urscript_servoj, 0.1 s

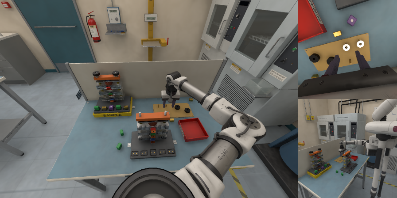R joints 56 89 -91 95 -91 88 -148, 775 -78 94, 2 0 -100, -13 99 0, 50. Torso joints 669. Base. Camera 252 8 645, 72 7 -69, 9 -100 0
servoj([0.9782, 1.5543, -1.5869, 1.6611, -1.5949, 1.5409, -2.5886])
rq_move(140)
set_torso([0.669])
set_base([0.000, 0.000, 0.0000])

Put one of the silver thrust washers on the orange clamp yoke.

servoj([0.9728, 1.5166, -1.6316, 1.6437, -1.6408, 1.4936, -2.6216])
